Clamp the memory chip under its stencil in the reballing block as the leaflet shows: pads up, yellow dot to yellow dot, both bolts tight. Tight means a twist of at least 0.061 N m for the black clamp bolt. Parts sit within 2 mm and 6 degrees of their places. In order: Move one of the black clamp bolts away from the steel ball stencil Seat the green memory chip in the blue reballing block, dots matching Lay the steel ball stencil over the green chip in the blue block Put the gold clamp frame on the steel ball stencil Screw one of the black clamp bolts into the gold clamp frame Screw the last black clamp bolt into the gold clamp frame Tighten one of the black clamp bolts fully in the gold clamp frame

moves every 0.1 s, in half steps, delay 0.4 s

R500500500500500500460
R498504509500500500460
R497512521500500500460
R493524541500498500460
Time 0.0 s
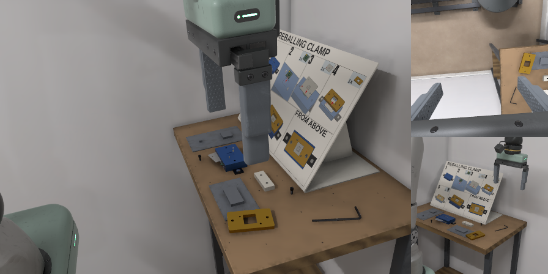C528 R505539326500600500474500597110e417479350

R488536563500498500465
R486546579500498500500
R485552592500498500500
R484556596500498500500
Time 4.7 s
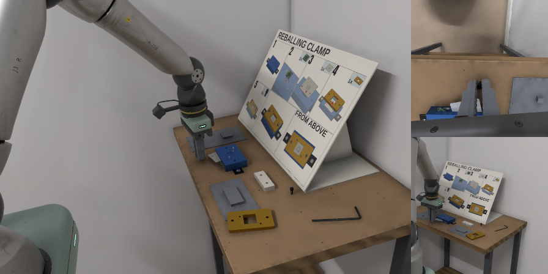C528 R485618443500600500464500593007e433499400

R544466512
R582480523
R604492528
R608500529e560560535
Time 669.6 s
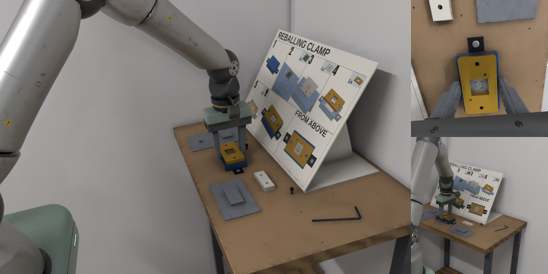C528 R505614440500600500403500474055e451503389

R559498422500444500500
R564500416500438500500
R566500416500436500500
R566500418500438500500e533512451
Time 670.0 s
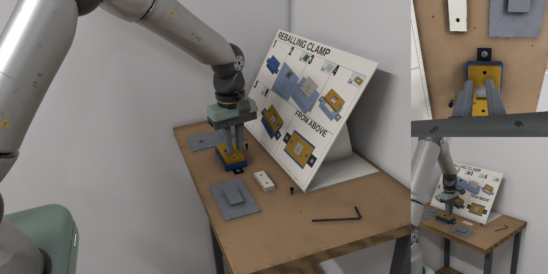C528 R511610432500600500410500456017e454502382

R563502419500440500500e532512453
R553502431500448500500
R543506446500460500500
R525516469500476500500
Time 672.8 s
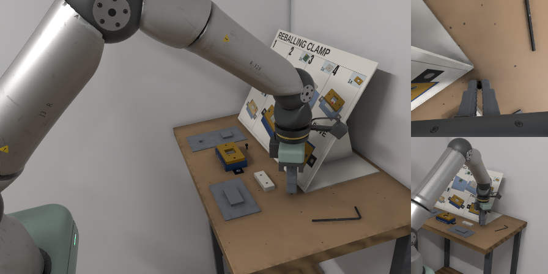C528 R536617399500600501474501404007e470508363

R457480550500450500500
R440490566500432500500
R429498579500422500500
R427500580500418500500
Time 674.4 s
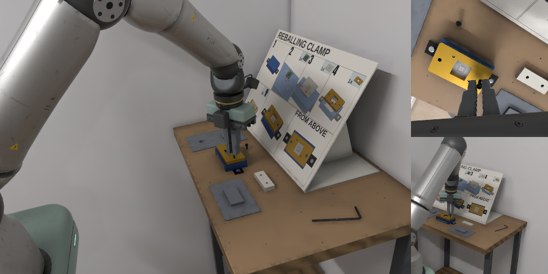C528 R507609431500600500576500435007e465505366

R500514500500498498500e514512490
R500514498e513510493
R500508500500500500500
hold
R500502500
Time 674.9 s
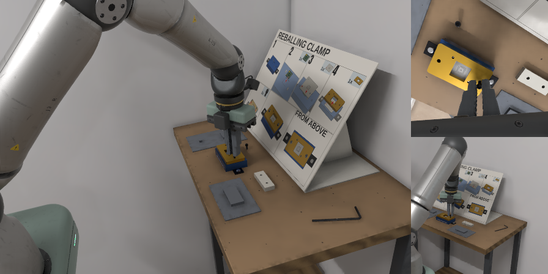C528 R507611431500600500576500435007e467506365

hold
R500502500500508500500
R500502500500548500500
R500502500500592500500
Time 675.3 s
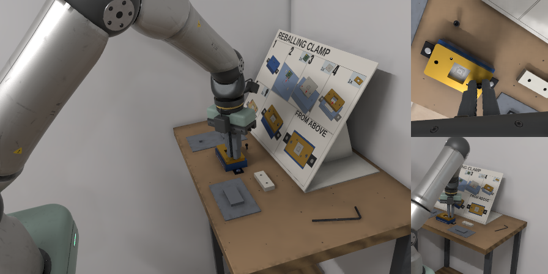C528 R507612431500600500577500436007e468507364

R500502500500610500500
R500502500500614500500
R500502500500614500500
R500502500500612500500
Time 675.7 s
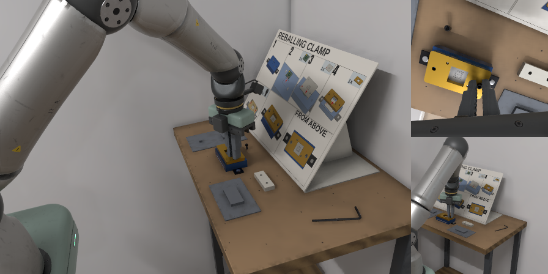C528 R507612431500600500548500413007e466505367

R500502500500612500500
R500502500498612500500
R500502500498614500500
R500502500500614500500
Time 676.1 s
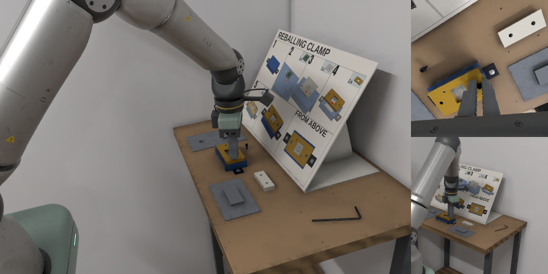C528 R507612431500600500464500407007e460502373

R500502500500614500500
R500502498498612500500
R500502498498612500500
R500502498500614500500
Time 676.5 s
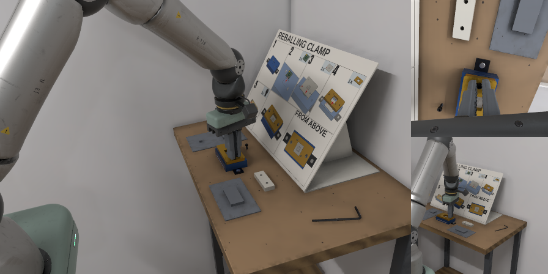C528 R507612431500600500405500468007e455501379

R500502500500614500500
R500502500498612500500
R500502500498612500500
R500502498500612500500
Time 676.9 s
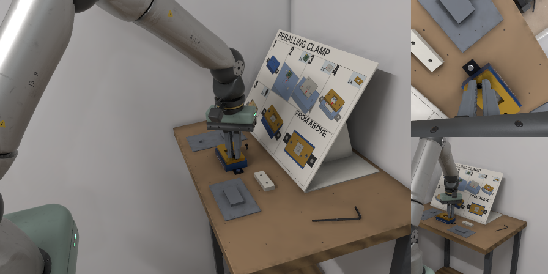C528 R507612431500600500409500542007e452500383

R500502498500612500500
R500502500500614500500e475506533
R500502500500614500500
R500502500498612500500
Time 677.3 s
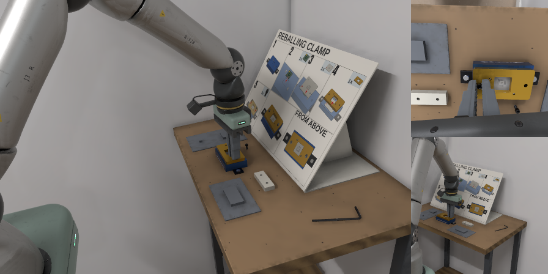C528 R507612431500600500474500597007e447500389

R500502500498612500500
R500502500500614500500
R500502500500614500500
R500502500500612500500
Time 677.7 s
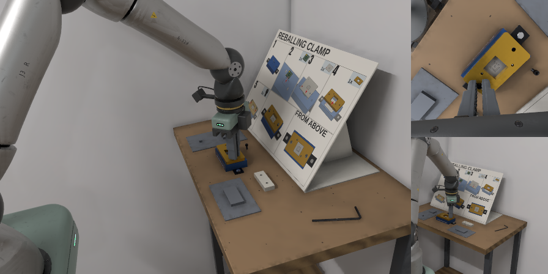C528 R507612431500600500566500575007e441502397

R500502500500612498500
R500502500500612500500
R500502500500614500500
R500500500498606500500
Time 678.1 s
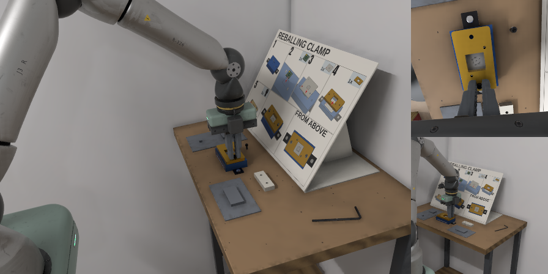C528 R507612431500600501600500509007e438503402

R500500500498564500500
R500500500500522498500
hold
hold
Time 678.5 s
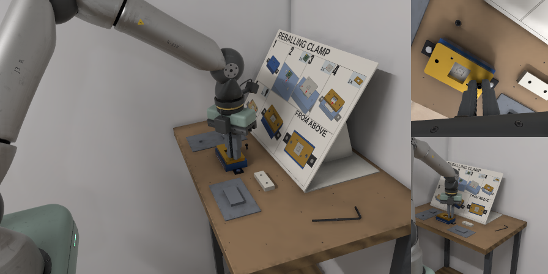C528 R507612431500600501571500430007e433506409

R500500500500498500506
hold
hold
hold
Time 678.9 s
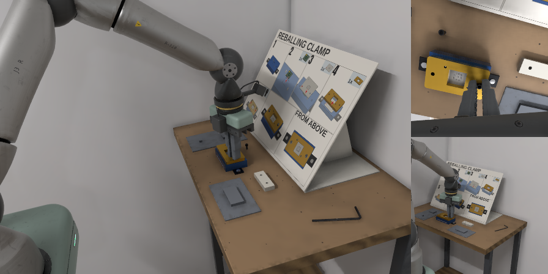C528 R507612431501600500557500418007e431508411

R500500500500492500500
R500500500500452500500
R500500498498410500500e516490480
R500500498498390500500
R500500502500386500500
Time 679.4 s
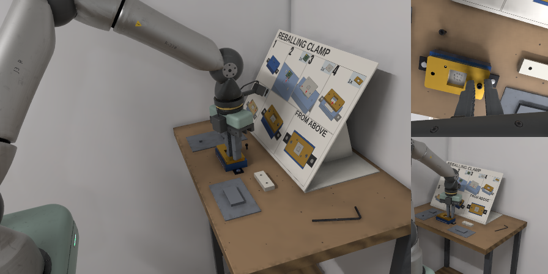C528 R507612431501600500557500418013e431508411

R502500500500386500500
R500500500500388502500
R500500500500388502500
R500500500500386500500
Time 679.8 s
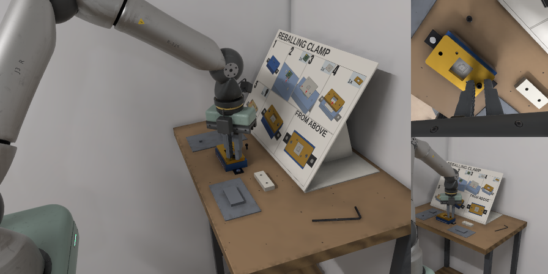C528 R507612431501600500593499463013e434506407

R500500500500386500500
R500500500500388500500
R500498500500388500500
R498498500500388500500
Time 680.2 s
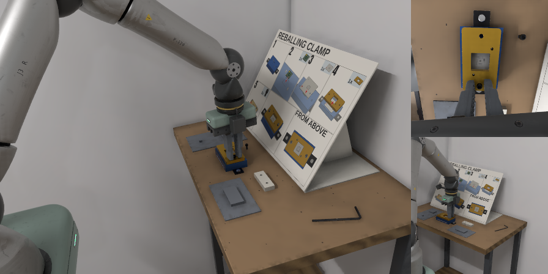C528 R508612431500600500588500547013e439503400

R500500500500388500500
R500502498500386500500
R500500498500386500500
R500500500500388500500e518500479
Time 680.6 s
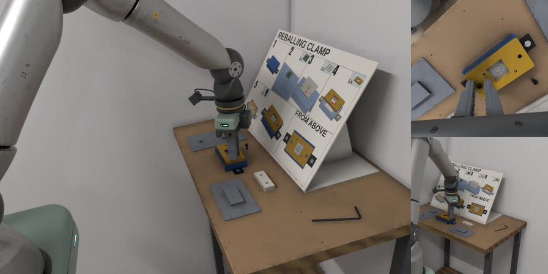C528 R507612431500600500520500598013e444501393

R500500502500388500500
R500500502500388500500
R502500500500388500500
R500500498500386500500
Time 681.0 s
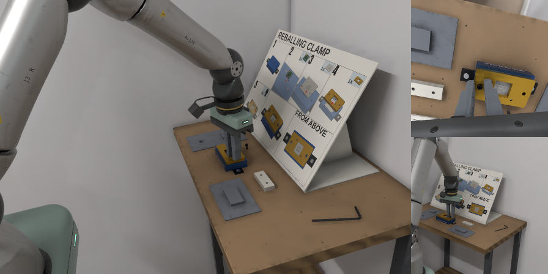C528 R507612431500600500438500578013e449500387

R500500498500386500500
R500502500500388500500
R500502502500388498500
R500500500500386498500
